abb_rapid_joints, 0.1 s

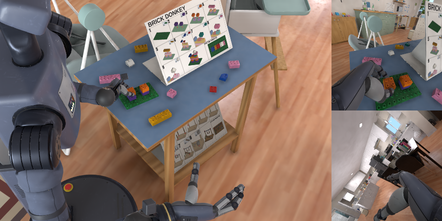R joints -4 24 31 131 65 -49 73, 495 -319 1154, 60 80 7, 80 -60 -5, 96, tips 15 -12 123, 21 106 124, 4 106 125, -13 107 122, -28 104 102. L joints -35 14 -14 125 -50 -90 148, 282 349 773, 60 26 -76, 39 -92 0, 15, tips 15 -25 124, 17 -65 125, 6 -45 63, -10 -42 56, -22 -42 51. Torso joints 717. Base. Camera 330 -738 1936, 6 63 -77, 99 -11 -1
T_ROB_R: MoveAbsJ [-3.5,24.4,31.1,130.8,65.0,-48.5,73.0], vmax, fine, tool0;
T_ROB_R: g_MoveTo 96.0;
T_ROB_R: Set_thumb [14.9,-12.0,123.1];
T_ROB_R: Set_index [21.1,105.6,124.2];
T_ROB_R: Set_middle [3.9,106.3,125.3];
T_ROB_R: Set_ring [-12.6,106.7,121.6];
T_ROB_R: Set_little [-28.1,104.4,102.2];
T_ROB_L: MoveAbsJ [-34.6,14.0,-14.1,124.9,-49.5,-90.0,147.9], vmax, fine, tool0;
T_ROB_L: g_MoveTo 14.9;
T_ROB_L: Set_thumb [15.1,-25.2,124.1];
T_ROB_L: Set_index [16.5,-65.0,125.2];
T_ROB_L: Set_middle [6.3,-45.2,62.6];
T_ROB_L: Set_ring [-10.1,-42.3,55.9];
T_ROB_L: Set_little [-21.9,-41.6,50.6];
Set_torso [717.1];
Set_base [0.0,0.0,0.0];

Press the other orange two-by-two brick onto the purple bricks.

T_ROB_L: MoveAbsJ [-34.3,13.9,-14.1,124.6,-49.5,-90.0,147.9], vmax, fine, tool0;
T_ROB_L: g_MoveTo 0.0;
T_ROB_L: Set_thumb [18.8,-59.8,110.2];
T_ROB_L: Set_index [20.9,-32.1,110.1];
T_ROB_L: Set_middle [6.3,-44.4,63.0];
T_ROB_L: Set_ring [-10.6,-42.8,55.3];
T_ROB_L: Set_little [-21.3,-40.8,51.1];
